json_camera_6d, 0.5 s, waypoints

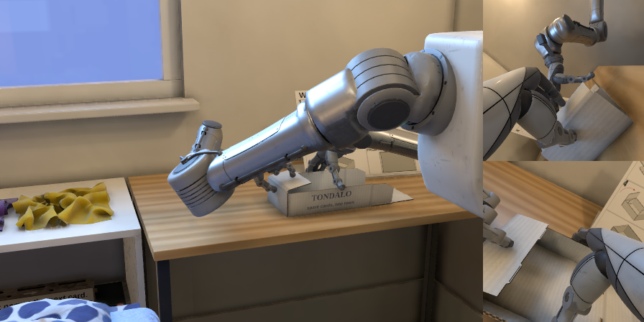R 224 68 1579, -20 98 9, -31 -15 94, 104, tips 6 -40 114, 25 133 119, 6 133 121, -11 134 117. L 110 53 1529, 57 56 60, -75 66 11, 30, tips 13 -18 135, 16 -82 136, 7 -47 80, -11 -44 71. Base. Camera 1305, -1 -96 -27
{"right": {"position": [0.224, 0.068, 1.579], "rotation": [-0.932, -0.156, -0.328, -0.306, -0.149, 0.940], "gripper": 0.104, "thumb": [0.006, -0.040, 0.114], "index": [0.025, 0.133, 0.119], "middle": [0.006, 0.133, 0.121], "ring": [-0.011, 0.134, 0.117]}, "left": {"position": [0.110, 0.053, 1.529], "rotation": [0.335, 0.511, -0.792, -0.747, 0.657, 0.107], "gripper": 0.030, "thumb": [0.013, -0.018, 0.135], "index": [0.016, -0.082, 0.136], "middle": [0.007, -0.047, 0.080], "ring": [-0.011, -0.044, 0.071]}, "base": [0.000, 0.000, 0.000]}

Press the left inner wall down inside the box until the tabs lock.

{"right": {"position": [0.222, 0.074, 1.584], "rotation": [-0.929, -0.160, -0.335, -0.307, -0.174, 0.936], "gripper": 0.104, "thumb": [0.005, -0.034, 0.118], "index": [0.024, 0.133, 0.120], "middle": [0.007, 0.133, 0.121], "ring": [-0.011, 0.132, 0.118]}, "left": {"position": [0.117, 0.059, 1.534], "rotation": [0.334, 0.517, -0.789, -0.892, 0.443, -0.087], "gripper": 0.015, "thumb": [0.014, -0.022, 0.134], "index": [0.016, -0.081, 0.135], "middle": [0.006, -0.047, 0.080], "ring": [-0.011, -0.044, 0.071]}, "base": [0.000, 0.000, 0.001]}
